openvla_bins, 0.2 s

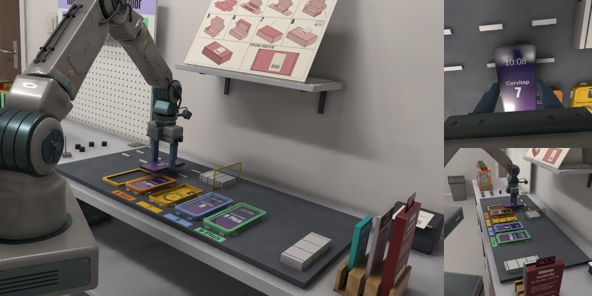R -184 42 1303, -9 96 27, 79 24 -57, 65. Base. Camera 1223, 9 -96 -26

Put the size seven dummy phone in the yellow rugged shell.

143 139 90 128 128 128 142 128 128 128
